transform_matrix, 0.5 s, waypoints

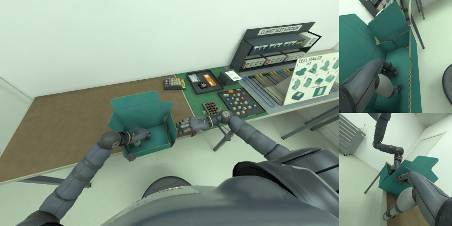R 357 -167 863, 5 58 -81, 7 81 59, 96, tips 15 -12 123, 21 104 125, 4 107 125, -13 107 122, -28 104 103. L 388 58 819, 1 0 -100, -52 86 -1, 29, tips 15 -28 123, 21 -70 125, 4 -73 124, -13 -75 121, -27 -78 109. Base. Head -15 54. Camera 121 -19 1427, 57 -15 -81, -26 -97 0
right matrix: -0.996 0.074 0.055 0.357 0.092 0.807 0.583 -0.167 -0.001 0.586 -0.810 0.863; gripper: 0.096; thumb: 0.015 -0.012 0.123; index: 0.021 0.104 0.125; middle: 0.004 0.107 0.125; ring: -0.013 0.107 0.122; little: -0.028 0.104 0.103
left matrix: -0.855 -0.518 0.007 0.388 -0.518 0.855 -0.003 0.058 -0.005 -0.006 -1.000 0.819; gripper: 0.029; thumb: 0.015 -0.028 0.123; index: 0.021 -0.070 0.125; middle: 0.004 -0.073 0.124; ring: -0.013 -0.075 0.121; little: -0.027 -0.078 0.109
base: 0.000 0.000 0.000
head: -0.261 0.943

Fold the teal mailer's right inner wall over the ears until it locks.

right matrix: -0.996 0.075 0.055 0.362 0.093 0.807 0.584 -0.154 -0.001 0.586 -0.810 0.874; gripper: 0.080; thumb: 0.015 0.000 0.124; index: 0.021 0.092 0.125; middle: 0.004 0.094 0.125; ring: -0.013 0.096 0.122; little: -0.028 0.093 0.108
left matrix: -0.858 -0.513 0.001 0.388 -0.513 0.858 -0.004 0.058 0.001 -0.004 -1.000 0.819; gripper: 0.035; thumb: 0.016 -0.021 0.124; index: 0.021 -0.074 0.126; middle: 0.004 -0.075 0.125; ring: -0.013 -0.076 0.121; little: -0.027 -0.079 0.109
